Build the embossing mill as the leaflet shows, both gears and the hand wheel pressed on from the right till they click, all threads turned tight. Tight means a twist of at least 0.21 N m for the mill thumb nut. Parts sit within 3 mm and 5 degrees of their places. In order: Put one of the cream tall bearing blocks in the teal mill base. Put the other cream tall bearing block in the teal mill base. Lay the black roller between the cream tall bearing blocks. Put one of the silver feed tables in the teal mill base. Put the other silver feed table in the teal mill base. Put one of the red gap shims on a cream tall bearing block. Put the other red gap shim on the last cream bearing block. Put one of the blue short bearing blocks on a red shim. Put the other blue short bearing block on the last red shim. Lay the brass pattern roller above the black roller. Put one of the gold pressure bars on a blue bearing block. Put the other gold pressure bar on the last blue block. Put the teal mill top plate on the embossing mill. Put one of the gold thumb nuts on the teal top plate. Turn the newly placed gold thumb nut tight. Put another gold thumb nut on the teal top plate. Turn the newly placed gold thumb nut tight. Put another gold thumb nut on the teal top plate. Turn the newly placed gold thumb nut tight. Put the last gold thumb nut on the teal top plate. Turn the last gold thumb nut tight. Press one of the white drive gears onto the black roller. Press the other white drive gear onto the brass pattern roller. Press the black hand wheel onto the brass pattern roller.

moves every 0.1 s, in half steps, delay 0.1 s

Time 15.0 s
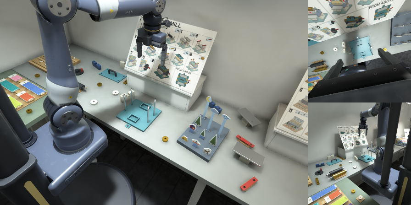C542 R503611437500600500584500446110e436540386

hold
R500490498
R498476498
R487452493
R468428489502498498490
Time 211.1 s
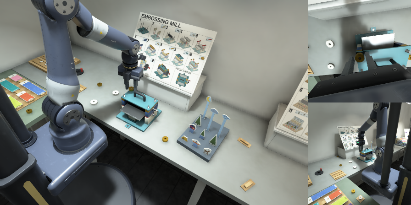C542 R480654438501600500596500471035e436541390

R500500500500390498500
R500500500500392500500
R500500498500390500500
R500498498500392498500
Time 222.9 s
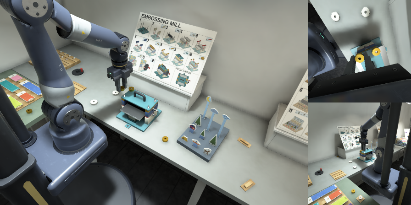C542 R470647428500600501563500578027e424539377

hold
R500500500500500498500
R500500500
hold
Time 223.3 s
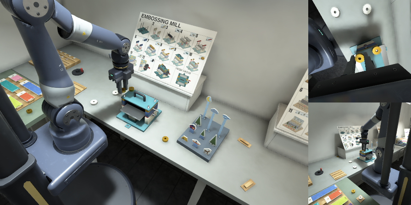C542 R471647427500600500561500579027e425539377

hold
hold
hold
R500500500
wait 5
R505504497
R508508493
R508508493502500500500
R507506495
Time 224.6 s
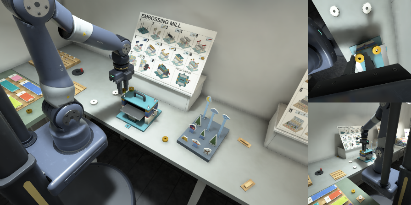C542 R472649427500600500561500579027e425539378

R505510497
R500514498
R500514500
R500514500
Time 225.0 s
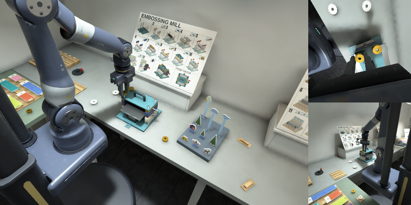C542 R472651426500600501561499579027e426539379

hold
hold
R502502498500524500500
R502502498500552502500
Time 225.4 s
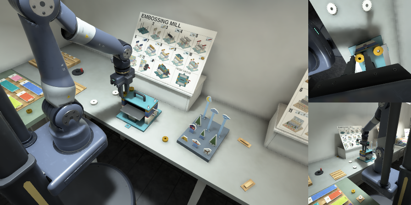C542 R472652427500600501561499579027e427539380

R502502498500580502500
R502502498500600502500
R500502498500606502500
R500502498500610502500
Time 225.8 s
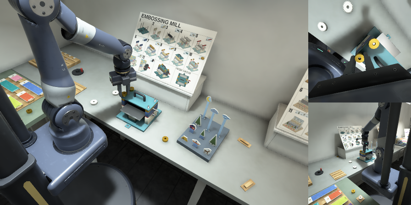C542 R472653427500600501593500536027e427539380

R500502498500610502500
R500502498500610502500
R500502498499608504500
R500502498501610504500
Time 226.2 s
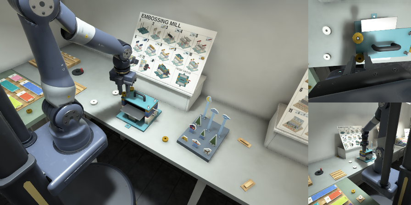C542 R473653427501600501590500456027e427539380

R500502500502610502500
R500502500500610502500
R500502500502608502500
R500502500502608502500
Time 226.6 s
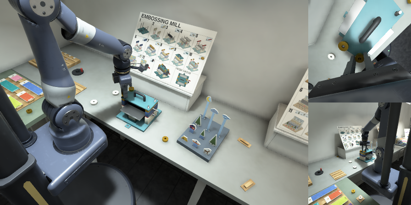C542 R473653426501600501528501404027e427539380

R500502500500610502500
R500502500500610502500
R500502500502610502500
R500502500502610502500
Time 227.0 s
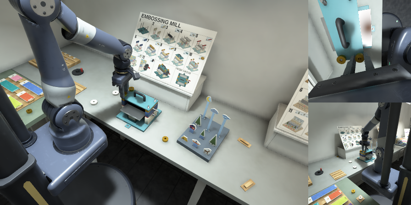C542 R473653426500600500450501414027e428539380

R500502500500608502500
R500502502500610502500
R500500502500608502500
R500500502500604502500
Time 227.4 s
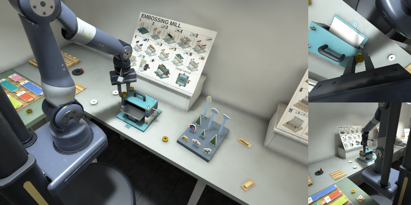C542 R473653426500600501402500479026e427539380

R500500502500588500500
R502500502500568500500
R502500500502538500500
R502500500502514500500
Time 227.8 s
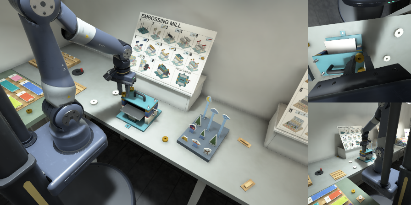C542 R472653426500600500410500543026e428539380

hold
hold
R500500502500498500510
R500500502500498500509
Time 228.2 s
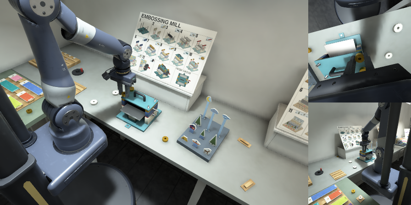C542 R472653426500600501412500548026e427539380

R500500500500496500500
R500500498502490500500
R500500498502470500500
R500500500500444500500
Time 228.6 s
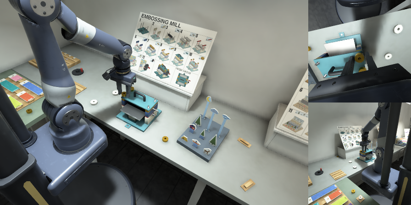C542 R472653426500600501410500544035e427539380

R500500500498416500500
R500500500500396498500
R500498500500386498500
R500498498500384498500
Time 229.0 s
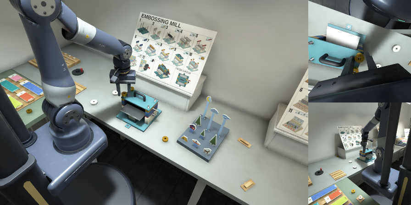C542 R472653427500600501401500487035e427539380

R502500498500384500500
R500500500500386500500
R500500500500384498500
R500500500500386498500
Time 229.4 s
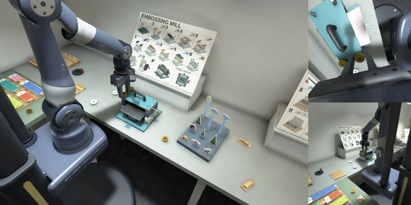C542 R472653426500600501447501415035e427539380

R500500498500386498500
R500500500500384500500
R500500500500386500500
R502500500500386498500
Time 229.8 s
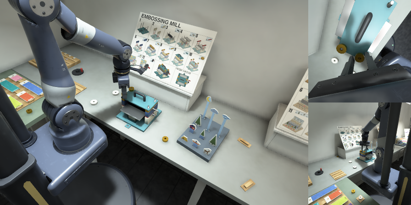C542 R472653426500600501531501405035e427539380

R500500498500386498500
R500498498500386498500
R500498498500384498500
R500500500500386498500
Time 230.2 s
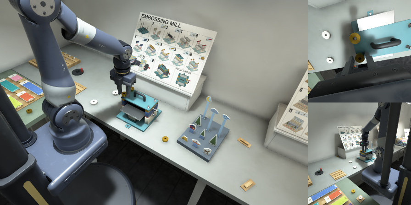C542 R472653426500600501593501462035e427539380

R500500500500386498500
R500500500500384498500
R500500498500384498500
R500500498500384498500
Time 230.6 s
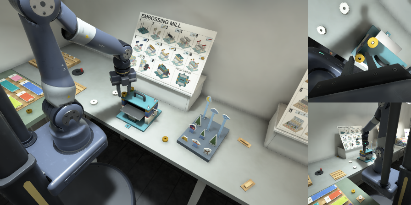C542 R472653427500600502588500547035e427539380

R500500500500386498500
R500500500500386498500
R500500500500386498500
R500498498500388498500
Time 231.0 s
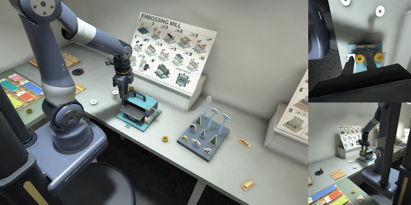C542 R472653427500600501521499598035e428539380

R502498498500406498500
R502500500500432498500
R500500500500464500500
R500500500500488500500
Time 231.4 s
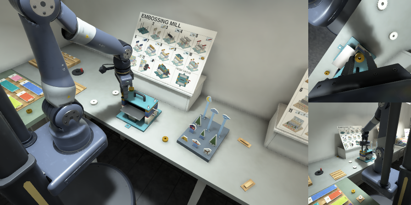C542 R473653426500600501453499588035e428539380

R500500500500498500500
hold
R500500498500500500480
hold
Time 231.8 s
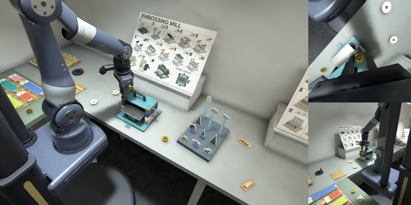C542 R472653427500600501448499585035e428539380

hold
hold
R500498500500504500500
R500498500500528500500
